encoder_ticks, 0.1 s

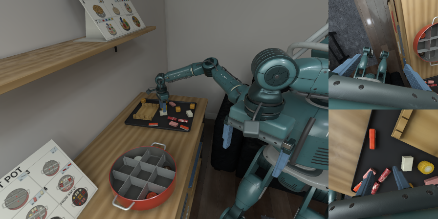R joints 52 119 -83 69 -63 73 -32, 108 -749 107, 0 1 -100, -36 -93 -1, 48. L joints 143 -4 -114 61 -32 97 -123, 413 -52 402, 0 0 -100, 0 -100 0, 110. Torso joints 318. Base. Camera 751 61 725, -54 -67 -52, -75 65 -6
2645,3401,1106,2838,1329,2878,1689,48,3675,2002,749,2739,1683,3156,644,110,318,0,0,2048

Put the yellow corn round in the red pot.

2653,3384,1086,2769,1341,2885,1640,48,3675,2002,748,2739,1683,3157,644,110,318,0,0,2048
